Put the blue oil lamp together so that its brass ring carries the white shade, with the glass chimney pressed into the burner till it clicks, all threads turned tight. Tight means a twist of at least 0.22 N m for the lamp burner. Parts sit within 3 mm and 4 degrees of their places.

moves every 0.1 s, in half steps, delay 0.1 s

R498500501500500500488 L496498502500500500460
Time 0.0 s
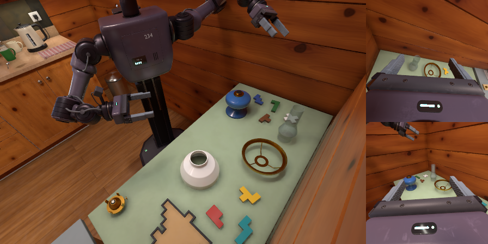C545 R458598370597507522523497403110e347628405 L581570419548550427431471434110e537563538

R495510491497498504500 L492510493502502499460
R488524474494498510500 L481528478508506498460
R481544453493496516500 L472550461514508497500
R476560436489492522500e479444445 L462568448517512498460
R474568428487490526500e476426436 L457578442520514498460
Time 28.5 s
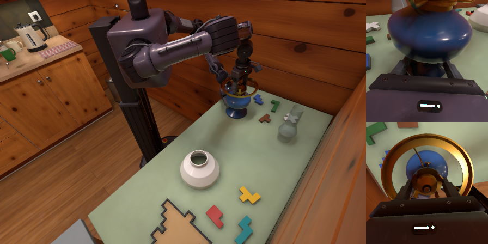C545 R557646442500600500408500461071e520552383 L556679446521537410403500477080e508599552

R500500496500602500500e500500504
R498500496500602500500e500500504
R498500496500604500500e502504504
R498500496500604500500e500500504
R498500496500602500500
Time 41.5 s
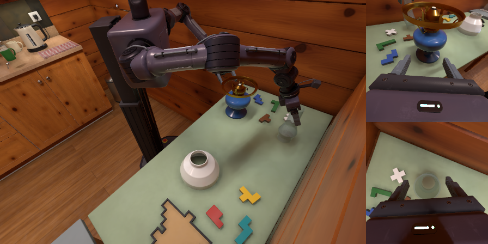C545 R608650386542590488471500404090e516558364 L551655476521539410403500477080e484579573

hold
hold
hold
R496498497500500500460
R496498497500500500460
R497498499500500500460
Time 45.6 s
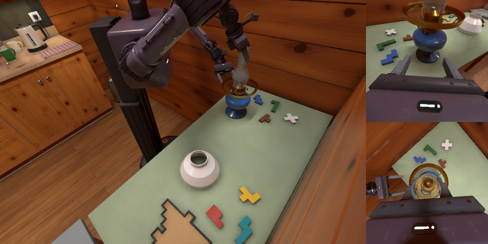C545 R559605443544589508518500402047e503525369 L550655476522539410403500477080e484579573

R497524499
R499520498
R501520497
R501522497
R502528499
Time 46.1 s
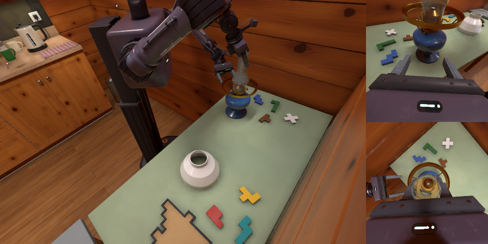C545 R559609443544589508518500402047e505527370 L550655476522539410403500477080e484579573

hold
hold
R502528499500500500500
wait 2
R499518498
R499510498
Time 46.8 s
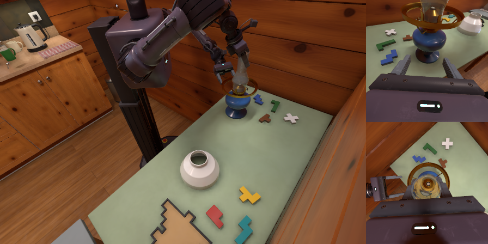C545 R559609443544589508518500402047e505527370 L550655476522539410403500477080e485579573

R496502497
R496496497
R496494497
hold
hold
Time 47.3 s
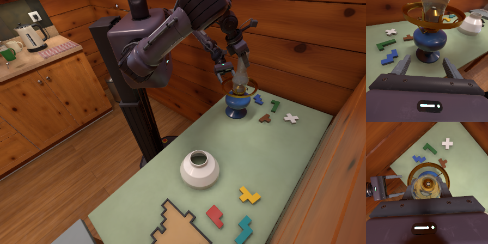C545 R559609443544589508518500402047e505527369 L550655476522539410403500477080e484579573

hold
R496494497500500500540
R496494497500500500540
R496494497500500500540
R496494497500500500540
R496494497500500500540
R496500497500500500540
R497502499500500500527
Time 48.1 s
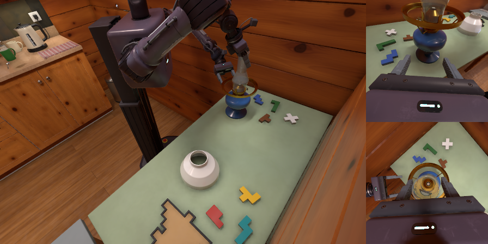C545 R559608442545589508518500402087e504527369 L550655476522539410403500477080e484579573

hold
hold
hold
hold
hold
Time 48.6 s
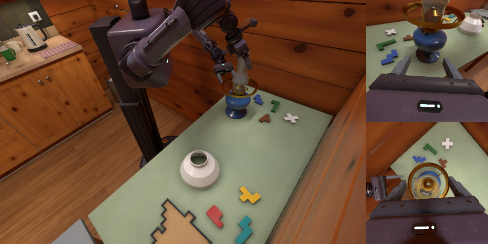C545 R559608443544589508518500402102e504527369 L550655476521539410403500477080e484579573

R496496497
R488478495
R476454493e477476492
R462432489e465468485
R453422480501496497500e459472470
R452448451503486496500e453494428
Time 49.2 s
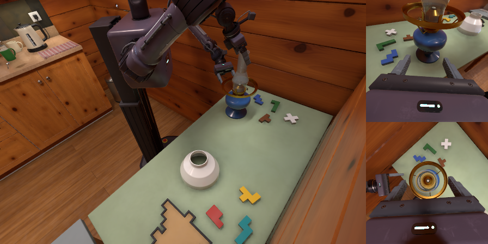C545 R553597441545589509518500402102e497521365 L550655476521539410403500477080e484579573

R459486422506476494500e447524390
R464510406507472492500
R466520405507470492500
R466528409507472492500
R467532411505476493500
